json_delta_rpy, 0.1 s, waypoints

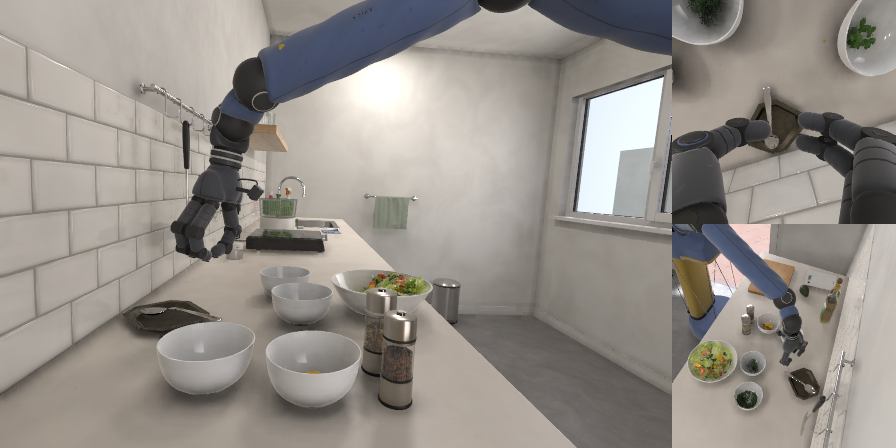R 918 -721 145, 16 4 -99, 37 93 10, 30, tips 0 -27 158, 15 25 160, -15 26 160. Camera 729 -28 291, -8 -99 -10, -100 8 5

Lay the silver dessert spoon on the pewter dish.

{"arm": {"position": {"x": -15.5, "y": 8.1, "z": 23.6}, "rotation": {"roll": 0.0, "pitch": 1.0, "yaw": 0.0}, "thumb": {"thumb_x": 0.0, "thumb_y": -0.1, "thumb_z": 0.0}, "index": {"index_x": 0.0, "index_y": 0.2, "index_z": -0.2}, "middle": {"middle_x": 0.0, "middle_y": 0.1, "middle_z": -0.1}}}
